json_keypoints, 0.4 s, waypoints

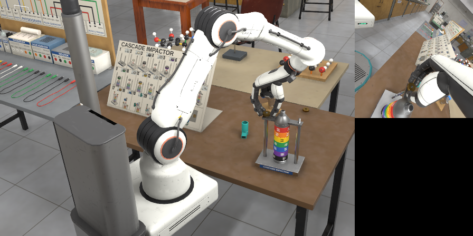R 581 -10 233, 1 0 -100, -19 98 0, 23, tips 21 44 177, 34 89 178, 9 88 178, -14 57 93, -30 56 84. Base. Camera -611 -814 1083, 58 63 -52, 71 -70 -7
{"arm": {"points": [579.9, -9.6, 352.9, 584.7, -30.9, 233.0, 576.6, 11.1, 232.8], "thumb": [21.1, 44.5, 176.6], "index": [33.6, 88.7, 178.4], "middle": [9.1, 88.4, 178.2], "ring": [-14.4, 57.0, 93.1], "little": [-30.4, 55.7, 83.7]}, "base": [0.0, 0.0, 0.000]}

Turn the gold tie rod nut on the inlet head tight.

{"arm": {"points": [579.9, -9.7, 353.4, 572.9, -21.0, 233.4, 586.4, 1.5, 233.3], "thumb": [22.2, 56.1, 173.7], "index": [32.8, 83.9, 176.7], "middle": [9.0, 83.4, 176.3], "ring": [-14.3, 57.2, 86.0], "little": [-29.4, 56.9, 77.1]}, "base": [0.1, 0.1, 0.000]}
